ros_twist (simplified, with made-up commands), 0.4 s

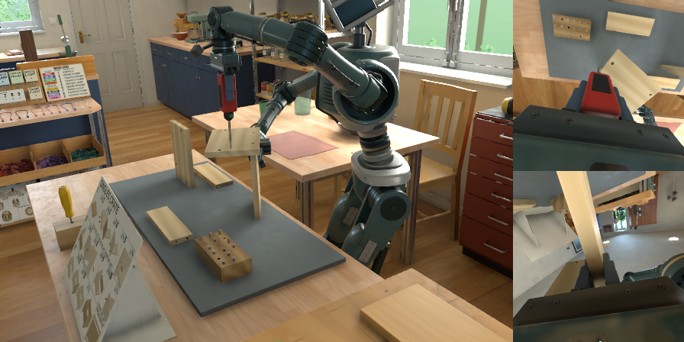R 376 25 190, 1 100 -2, -100 1 1, 18. L 441 207 447, 1 1 -100, 40 -91 -1, 42. Base. Camera 332 1534 737, 3 -93 -37, -100 -1 -5

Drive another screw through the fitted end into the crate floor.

right_twist: {linear: {x: 0.000, y: 0.000, z: 0.000}, angular: {x: 0.00, y: 0.00, z: 0.00}}
right_gripper: {position: 0.000}
left_twist: {linear: {x: 0.057, y: 0.162, z: -0.151}, angular: {x: -0.01, y: 0.00, z: -0.05}}
left_gripper: {position: 0.032}
cmd_vel: {linear: {x: 0.000, y: 0.000}, angular: {z: 0.000}}
